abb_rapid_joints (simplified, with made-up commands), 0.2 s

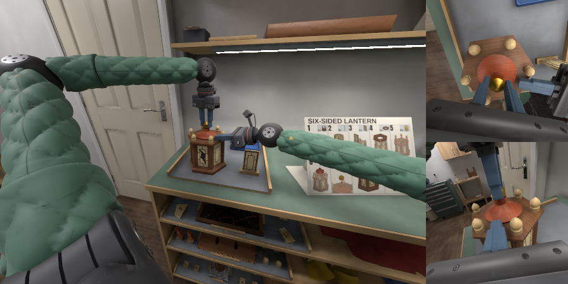R joints 92 5 -86 102 -55 20 -34, 529 445 176, -30 92 -23, 95 31 0, 0. L joints 9 115 6 121 119 -90 40, 524 513 221, 0 0 -100, 16 -99 0, 29. Torso joints 458. Base. Camera 122 70 419, 64 64 -43, 71 -71 0
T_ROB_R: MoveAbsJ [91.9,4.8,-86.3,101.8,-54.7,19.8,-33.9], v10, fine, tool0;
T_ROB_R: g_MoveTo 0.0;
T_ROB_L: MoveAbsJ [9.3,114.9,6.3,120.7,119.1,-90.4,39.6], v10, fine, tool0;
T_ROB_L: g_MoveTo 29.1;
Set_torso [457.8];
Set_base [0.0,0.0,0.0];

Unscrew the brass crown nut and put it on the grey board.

T_ROB_R: MoveAbsJ [92.6,4.6,-87.3,101.6,-54.8,20.4,-33.5], v30, fine, tool0;
T_ROB_L: MoveAbsJ [10.0,119.4,2.5,120.6,121.6,-86.1,63.6], v100, fine, tool0;
T_ROB_L: g_MoveTo 1.4;
Set_torso [456.8];
Set_base [0.0,-0.1,0.0];
